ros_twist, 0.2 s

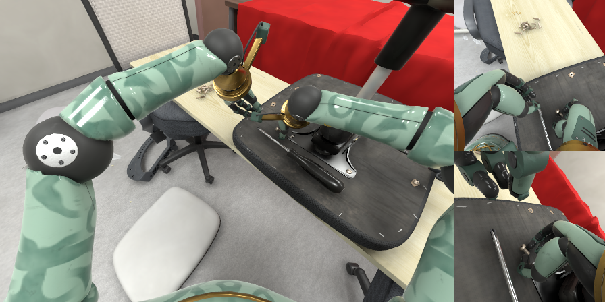R 499 -133 59, 5 -1 -100, 96 -26 5, 5, tips 14 26 91, 15 52 92, 5 36 62. L 484 -51 142, 14 -72 -68, -55 -63 55, 6, tips 14 -35 104, 18 -55 106, 3 -53 105. Camera 132 2 422, 63 2 -78, 4 -100 0

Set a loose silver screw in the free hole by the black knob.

right_twist: {linear: {x: 0.000, y: -0.005, z: -0.006}, angular: {x: 0.00, y: 0.00, z: 0.00}}
right_gripper: {position: 0.000}
right_thumb: {thumb_x: 0.005, thumb_y: 0.025, thumb_z: 0.000}
right_index: {index_x: 0.006, index_y: -0.020, index_z: 0.000}
right_middle: {middle_x: 0.000, middle_y: 0.000, middle_z: 0.000}
left_twist: {linear: {x: 0.000, y: 0.000, z: 0.000}, angular: {x: 0.00, y: 0.00, z: 0.00}}
left_gripper: {position: 0.006}
left_thumb: {thumb_x: 0.000, thumb_y: 0.000, thumb_z: 0.000}
left_index: {index_x: 0.000, index_y: 0.000, index_z: 0.000}
left_middle: {middle_x: 0.000, middle_y: 0.000, middle_z: 0.000}
